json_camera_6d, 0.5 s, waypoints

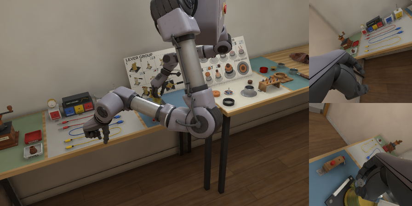R 30 -45 1601, 2 81 59, -79 37 -48, 16, tips 10 30 124, 21 58 124, 5 63 125, -11 40 59, -27 38 54. L -211 145 1041, 8 86 51, 78 27 -56, 14, tips 15 -26 124, 22 -66 126, 5 -44 74, -11 -40 66, -27 -38 59. Base. Camera 1669, -8 -86 -51
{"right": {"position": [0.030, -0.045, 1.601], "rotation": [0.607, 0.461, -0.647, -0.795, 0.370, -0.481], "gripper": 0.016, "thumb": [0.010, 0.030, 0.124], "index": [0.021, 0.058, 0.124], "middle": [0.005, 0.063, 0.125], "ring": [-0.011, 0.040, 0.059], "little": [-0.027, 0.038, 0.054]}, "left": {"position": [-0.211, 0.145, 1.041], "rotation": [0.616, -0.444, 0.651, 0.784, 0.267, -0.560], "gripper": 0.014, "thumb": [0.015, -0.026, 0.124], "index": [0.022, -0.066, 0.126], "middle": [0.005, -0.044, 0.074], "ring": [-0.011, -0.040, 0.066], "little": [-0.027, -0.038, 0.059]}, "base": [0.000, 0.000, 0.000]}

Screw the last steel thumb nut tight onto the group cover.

{"right": {"position": [0.025, -0.046, 1.602], "rotation": [0.049, 0.609, -0.791, -0.996, 0.086, 0.004], "gripper": 0.016, "thumb": [0.011, 0.030, 0.124], "index": [0.021, 0.059, 0.123], "middle": [0.005, 0.062, 0.125], "ring": [-0.012, 0.041, 0.060], "little": [-0.027, 0.038, 0.055]}, "left": {"position": [-0.212, 0.144, 1.041], "rotation": [0.616, -0.444, 0.651, 0.784, 0.268, -0.560], "gripper": 0.014, "thumb": [0.015, -0.026, 0.124], "index": [0.022, -0.066, 0.125], "middle": [0.005, -0.044, 0.073], "ring": [-0.011, -0.040, 0.065], "little": [-0.027, -0.037, 0.059]}, "base": [0.000, 0.000, 0.000]}
